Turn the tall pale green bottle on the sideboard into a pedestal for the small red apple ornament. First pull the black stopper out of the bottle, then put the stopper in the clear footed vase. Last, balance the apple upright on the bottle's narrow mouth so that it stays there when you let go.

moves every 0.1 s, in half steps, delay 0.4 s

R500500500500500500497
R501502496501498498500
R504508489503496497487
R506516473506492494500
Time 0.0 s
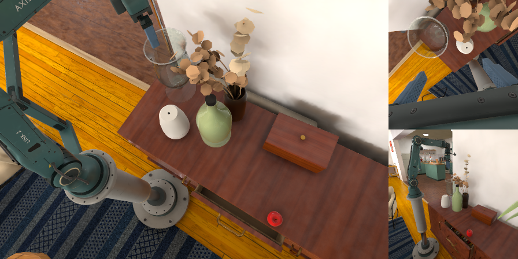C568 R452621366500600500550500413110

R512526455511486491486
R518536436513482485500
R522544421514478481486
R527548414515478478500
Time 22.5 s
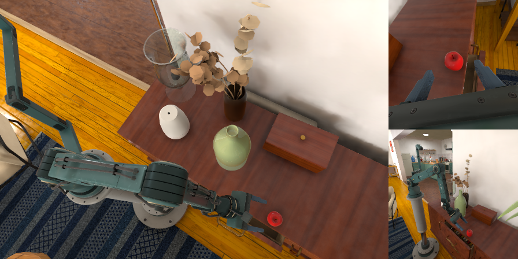C568 R531725253577562483478500402080

R531526493
R520516496
hold
R502502501
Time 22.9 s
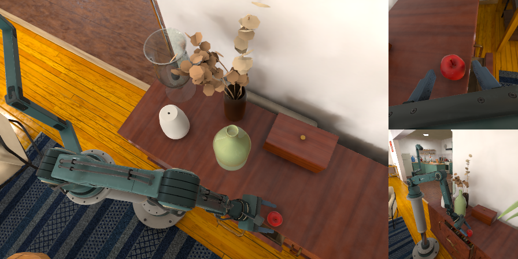C568 R540735251577562483479500402073

hold
R500500500500500500472
hold
hold
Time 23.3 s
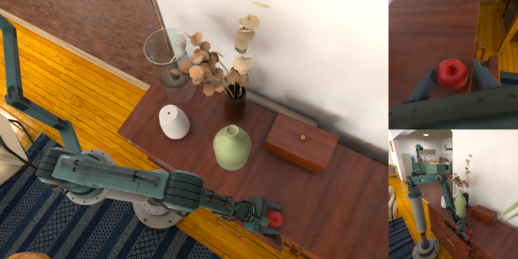C568 R543737250577562483479500402073

hold
hold
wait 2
R500500500500500500494
hold
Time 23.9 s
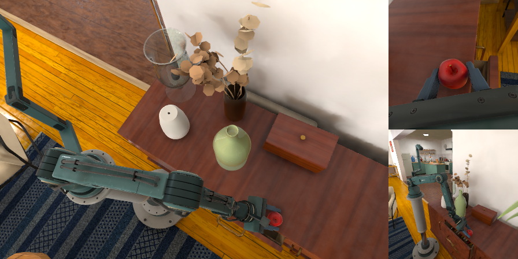C568 R543737250577562483479500402050

hold
R498490499500500500506
R496476501
R492452506500498500500
R486434512502496501500
R476418522504492499500
R468408534506486500500
R464406549506480500500
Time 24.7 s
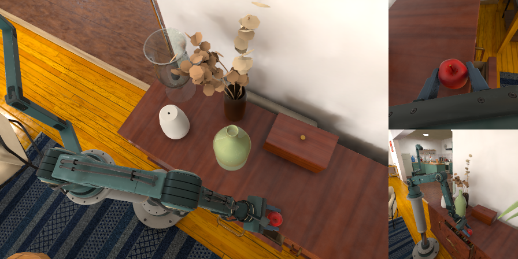C568 R542732251577562484479500402050

R460412561508474500500
R458416567510472501500
R458414569511470499500
R460412567509470499500
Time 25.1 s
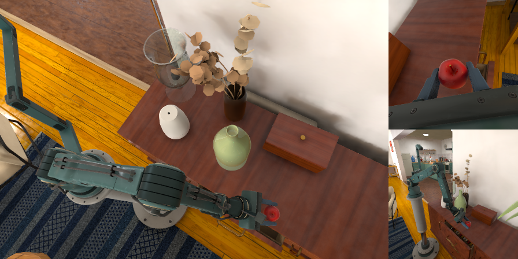C568 R536714258578562493488503401050

R461412565507470498500
R462412563506470495500
R460410563506470494500
R458414562504472495500
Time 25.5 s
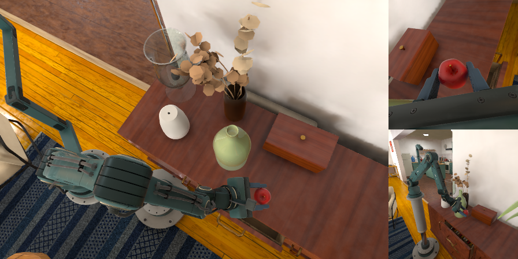C568 R527696271578562513508510401050

R455414566501474496500
R452418567499476496500
R452422567497476495500
R455432570497478495500
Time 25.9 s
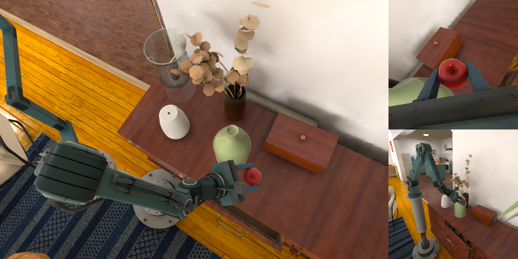C568 R518678284575559530529512405050

R462440576497480497500
R478466577499486497500
R492486573499490497500
R502502555
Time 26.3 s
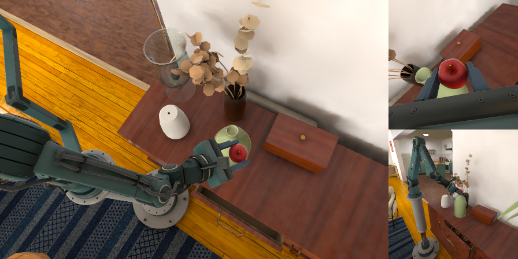C568 R508662298571557542545509411050

R505504533
R504504516
hold
hold
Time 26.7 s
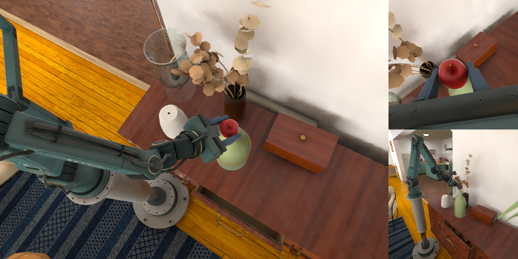C568 R505657312568557546551508415050

hold
R502502492
R505504485
R504508487
R503512490
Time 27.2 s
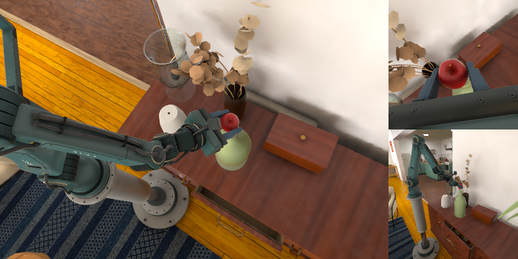C568 R506658315568557546551508415050

R501514496
R500510500
hold
hold
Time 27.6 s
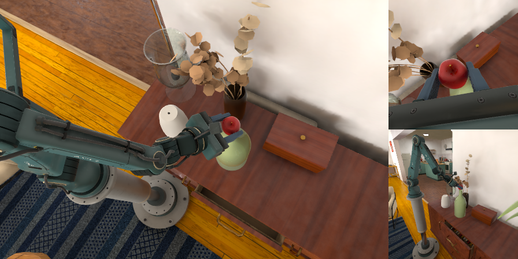C568 R507660312568556546551508415050

R500500500
hold
hold
R500500500500500500515
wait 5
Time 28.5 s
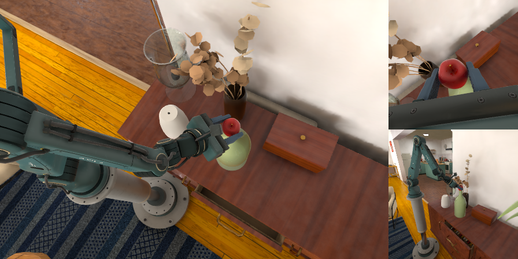C568 R507661312568556546551508415050

R497500497
R492496493
R479492487
R467486477
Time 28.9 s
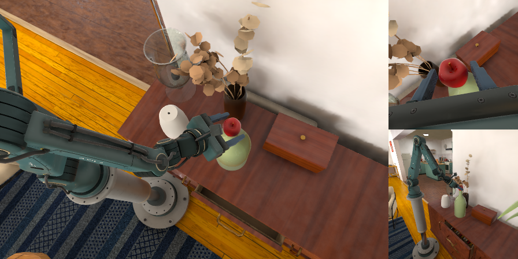C568 R507661312568556546551508415065

R457482470499500502503
R450478466499500504500
R446480464496500507508
R448482465493500510500
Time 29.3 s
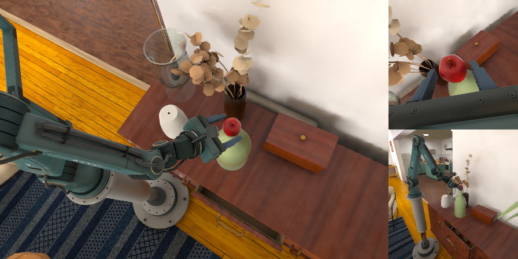C568 R503659310568556546551508415065

R457486470493500510500
R470490480495500509500
R483496488496500505500
hold
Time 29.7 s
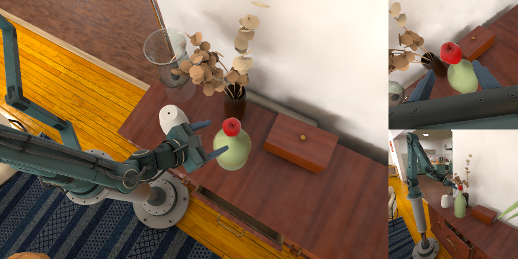C568 R493655303566560545551508414073

R498500499499500502503
hold
hold
hold
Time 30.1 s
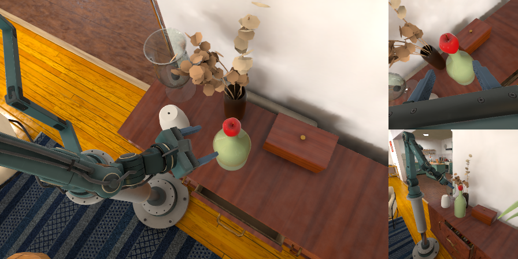C568 R488654299563565543551507414073

hold
hold
hold
hold
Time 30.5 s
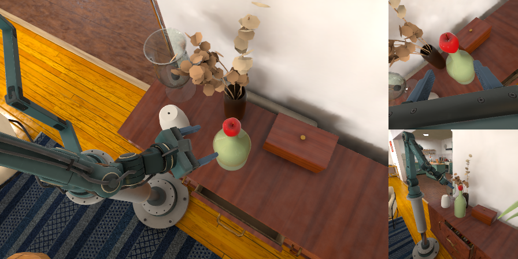C568 R488654300563565543551508414076

hold
hold
hold
hold
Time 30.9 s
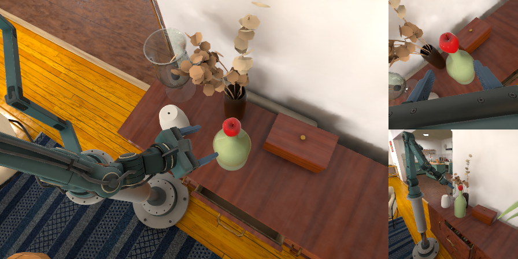C568 R488654300563565543551508414076

hold
hold
hold
hold
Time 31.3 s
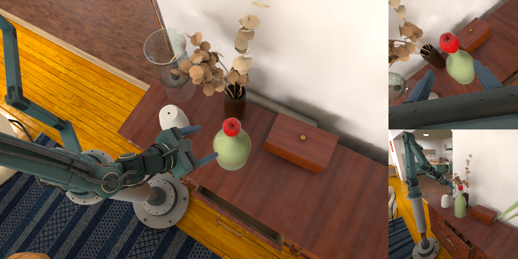C568 R488654300563565543551508414076

done
